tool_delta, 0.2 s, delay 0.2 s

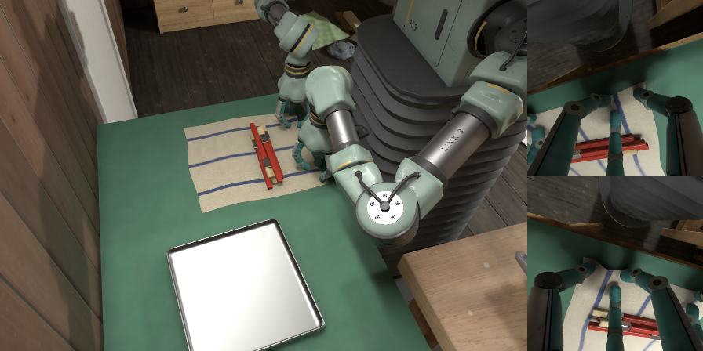R 81 736 819, 0 100 -4, 6 -4 -100, 34, tips 0 -41 147, 15 8 147, -15 8 147. L 123 736 662, -2 100 4, 46 4 -89, 31, tips 0 38 147, 13 -8 147, -15 -8 147. Base. Camera 753, 0 76 65, 100 0 0

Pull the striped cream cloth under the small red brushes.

R500501502499500500489t500501500i493495500m507495500 L500499502501500500488t500498500i492505500m507503500 B500500500
